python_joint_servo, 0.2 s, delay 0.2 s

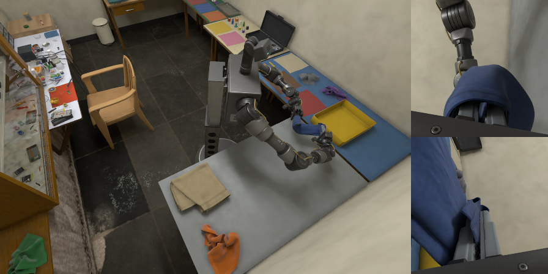R joints 59 30 -75 63 -17 51 145, 647 -84 941, 11 99 0, 5 0 100, 4. L joints 49 25 -71 96 -23 25 135, 465 -83 962, -11 -99 0, 7 -1 -100, 4. Torso joints 732. Base. Camera -115 -977 2038, -3 56 -83, 100 7 1
right.servo_j([1.022, 0.529, -1.307, 1.092, -0.293, 0.897, 2.523])
right.gripper.move(0.004)
left.servo_j([0.858, 0.437, -1.238, 1.669, -0.398, 0.431, 2.359])
left.gripper.move(0.004)
torso.move(0.732)
base.move(0.000, 0.000, 0.000)

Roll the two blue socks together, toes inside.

right.servo_j([1.019, 0.536, -1.307, 1.109, -0.289, 0.889, 2.511])
left.servo_j([0.837, 0.422, -1.178, 1.658, -0.468, 0.423, 2.627])
